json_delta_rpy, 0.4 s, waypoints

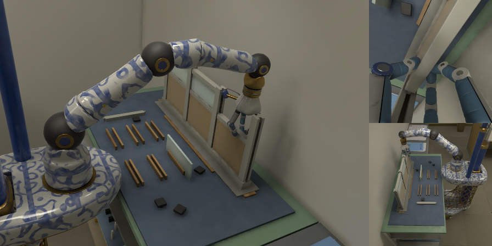R 638 -87 204, -1 4 -100, 100 0 -1, 11, tips 0 -27 146, 5 5 145, -5 5 145. Base. Camera -46 -853 818, 43 74 -51, 89 -46 9

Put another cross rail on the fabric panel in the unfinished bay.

{"arm": {"position": {"x": -0.4, "y": -0.2, "z": -3.5}, "grip": 0.07, "thumb": {"thumb_x": 0.0, "thumb_y": -1.1, "thumb_z": 0.0}, "index": {"index_x": 1.1, "index_y": 0.1, "index_z": 0.1}, "middle": {"middle_x": -1.1, "middle_y": 0.1, "middle_z": 0.1}}, "base": {"forward": 0.0, "left": -0.1, "turn_left": 0.0}}
